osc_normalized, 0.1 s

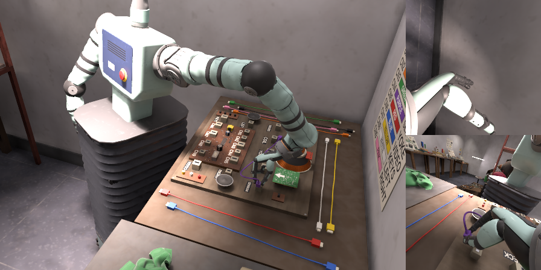R 125 -561 877, -41 -25 -88, -51 86 0, 3, tips 13 28 105, 13 50 107, 5 38 52. L 52 303 648, 94 1 35, -27 -61 74, 81, tips 13 10 103, 18 -89 104, 3 -90 105. Base. Camera -553 -1070 1613, 53 63 -56, 78 -62 4

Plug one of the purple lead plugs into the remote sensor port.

[0.007, 0.006, -0.024, 0.011, -0.004, -0.004, 1.00, 0.000, 0.000, 0.000, 0.000, 0.000, 0.000, 0.000, 0.000, 0.000, 0.000, 0.000, 0.000, 0.000, 0.000, 0.000, -1.00, 0.000, 0.000, 0.000, 0.000, 0.000, 0.000, 0.000, 0.000, 0.000, 0.000, 0.000, 0.000]
